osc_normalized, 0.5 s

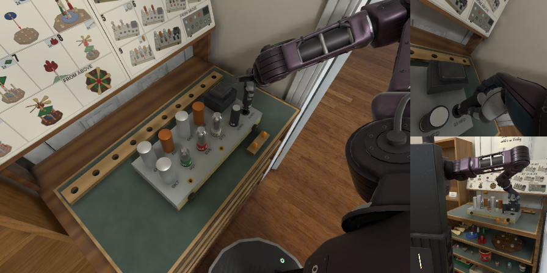R 268 -514 148, 0 0 -100, 29 -96 0, 22, tips 13 21 104, 19 55 105, 5 56 105, -8 36 47, -18 35 43. Base. Camera 255 -15 614, 17 -54 -83, -96 -29 -1

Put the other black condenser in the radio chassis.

[-0.003, -0.002, -0.132, 0.000, 0.000, 0.000, 0.83, 0.000, 0.000, 0.000, 0.000, 0.000, 0.000, 0.000, 0.000, 0.000, 0.000, 0.000, 0.000, 0.000, 0.000, 0.000, 0.000, 0.000, 0.000]
